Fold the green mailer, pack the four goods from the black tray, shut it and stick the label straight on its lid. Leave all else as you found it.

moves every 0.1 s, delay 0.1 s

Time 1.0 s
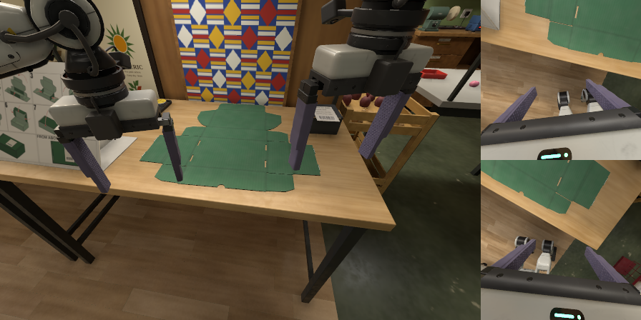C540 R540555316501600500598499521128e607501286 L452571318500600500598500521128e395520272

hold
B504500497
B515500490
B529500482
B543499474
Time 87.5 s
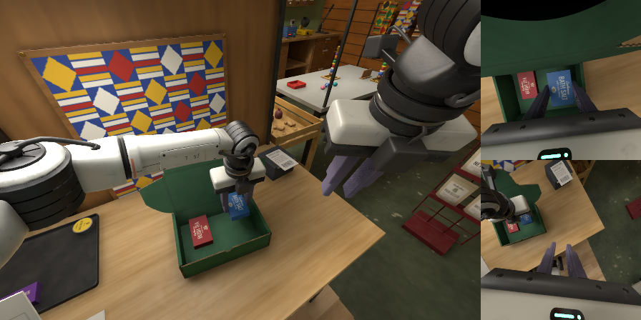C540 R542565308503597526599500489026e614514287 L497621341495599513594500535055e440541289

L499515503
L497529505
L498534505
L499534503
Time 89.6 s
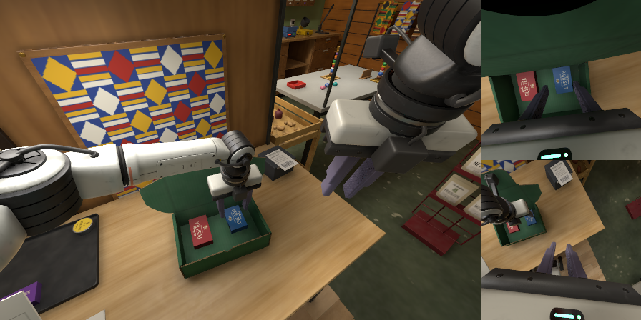C540 R542565308503597526599500489026e614514287 L494624340495599514593500536064e436541289

L451483475
L445487473
L443490474498499500500
L442492475498498500506e447489471
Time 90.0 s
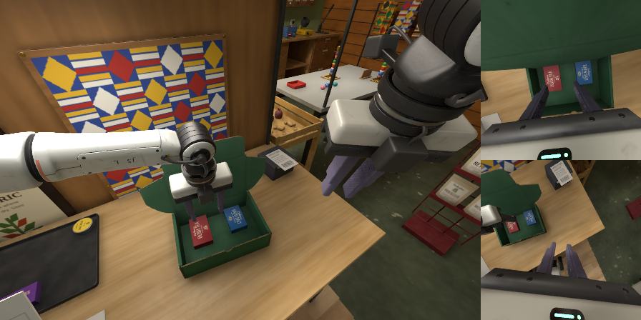C540 R542565308502597526599500489026e615514287 L474615329495599514593499536064e412534284

L441494477497498500500
L439496479496498499528
L438497482496497499500
L438498485497496499536
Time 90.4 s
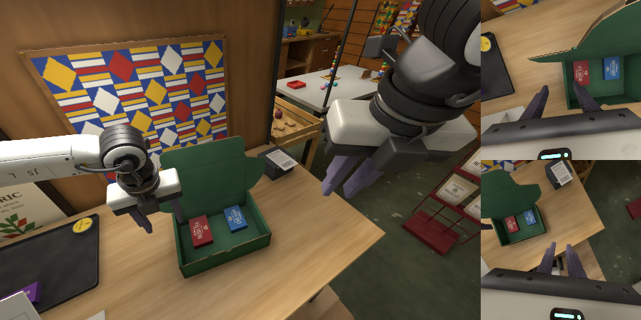C540 R542565308502597526599501489026e614514287 L448612319496599511592499538064e390531269

L438499487496495499500
L438500488496495499500e475500463
L439502487496496499500e479500464
L439504485496496499500
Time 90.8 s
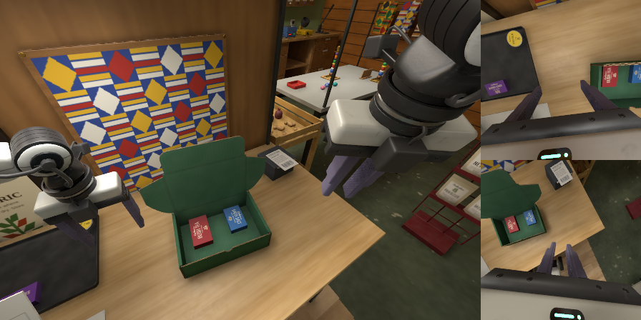C540 R542565308502597526599500489026e615514287 L420612314498600506590499544100e375532251

L439506484497496500500
L440508484497496500500
L443510481497496499500
L447512478498497499500
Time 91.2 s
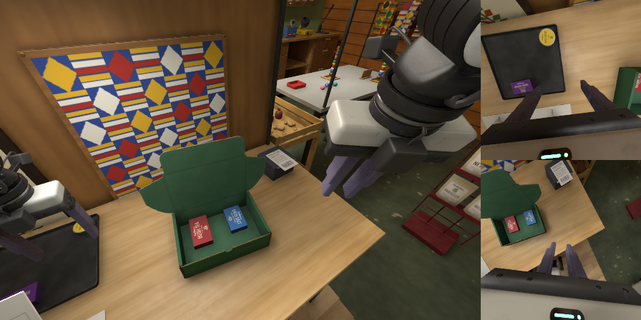C540 R542565308503597526599500489026e615514287 L394614307500600501587499549100e368534236

L455516473498497500500
L462520468498497500500
L468520468
L474518471499499500500
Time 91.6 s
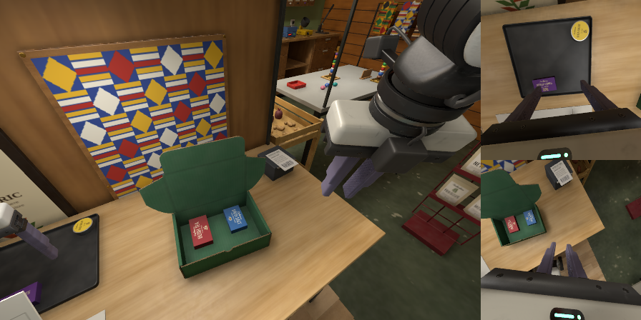C540 R542565308503597526599500489026e615514287 L373621295502600498585499553100e365537223

L483513480
L491507490499499501500
L496503496
L499501498
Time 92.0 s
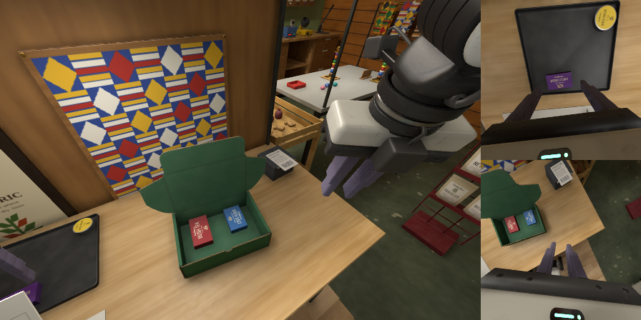C540 R542565308503597526599500489026e615514287 L365627286502600497584500554100e364539215

hold
hold
L500513500
L499526499
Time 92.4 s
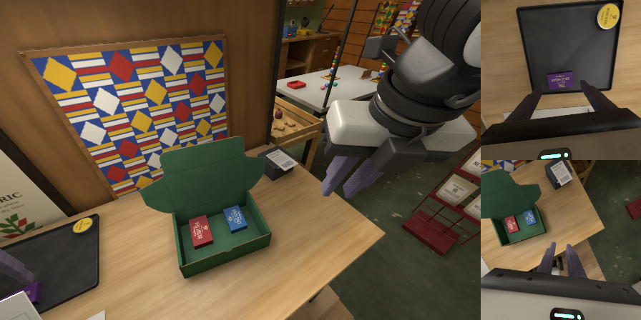C540 R542565308503597526599500489026e614514287 L365627285501600497584500555100e364539215

L499528499e500502507
L499524500501501500500
L500520501
L500518499
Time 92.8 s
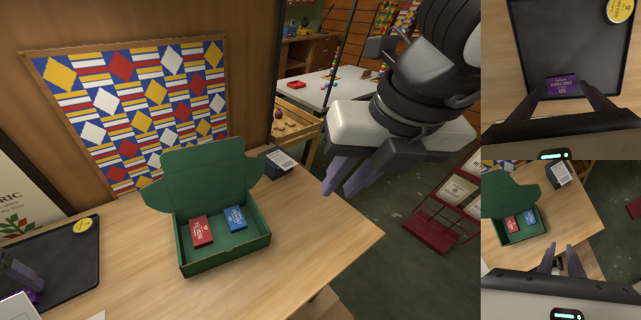C540 R542565308503597526599500489026e615514287 L364638285502600497584500554100e364540218

L500511500
hold
hold
L500500499500500500496
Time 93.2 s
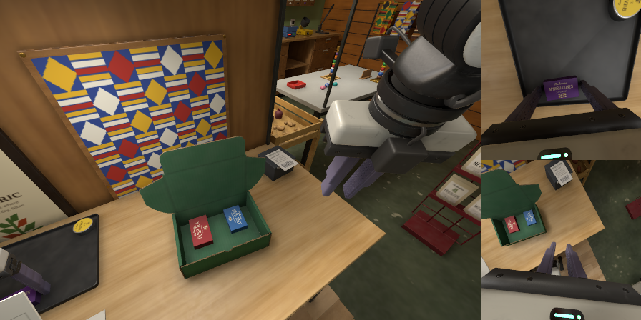C540 R542565308503597526599500489026e614514287 L364643285502600497584500554100e365542220

hold
L500500500500500500496
L500500500500500500496
hold
hold
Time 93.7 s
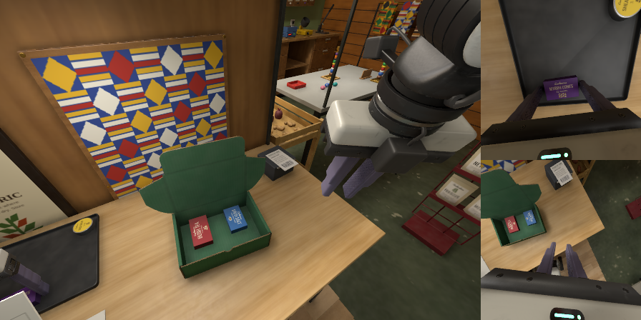C540 R542565308503597526599500489026e614514287 L364643285502600497584500554096e365542220

hold
L500500500500500500496
hold
L500500500500500500496
